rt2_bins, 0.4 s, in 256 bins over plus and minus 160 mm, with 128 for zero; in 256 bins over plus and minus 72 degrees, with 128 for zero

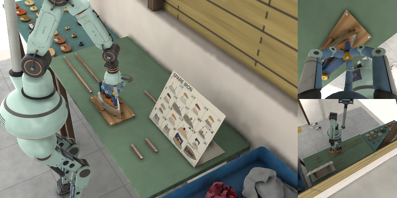R 280 -193 126, 0 0 -100, -98 -19 0, 20, tips 0 -17 132, 18 4 132, -13 14 132. Base. Camera -293 -1497 1246, 40 67 -63, 86 -51 0

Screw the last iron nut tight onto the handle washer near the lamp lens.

0 128 128 128 128 128 103 246 128 126 129 128 132 130 125 127 130 128 128 128
